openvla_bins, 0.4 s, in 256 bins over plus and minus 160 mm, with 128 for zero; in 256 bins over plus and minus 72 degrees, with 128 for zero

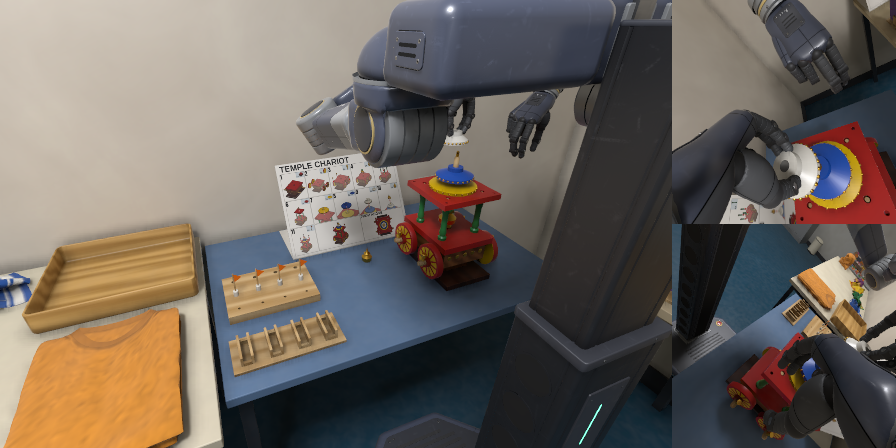R 493 -193 935, 1 87 49, -81 30 -50, 54, tips 15 12 124, 23 81 125, 6 81 126, -10 41 66, -21 39 59. L 309 -242 928, 1 87 49, -79 31 -53, 29, tips 16 -25 124, 23 -67 125, 7 -71 125, -10 -42 56, -22 -42 51. Base. Camera 625, -2 -87 -49

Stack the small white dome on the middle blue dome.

128 128 128 128 128 128 145 128 128 128 128 128 128 128 128 128 128 128 128 128 128 128 137 140 136 128 129 128 39 127 127 128 128 128 128 128 128 128 128 128 128 128 128 128 128 128 128
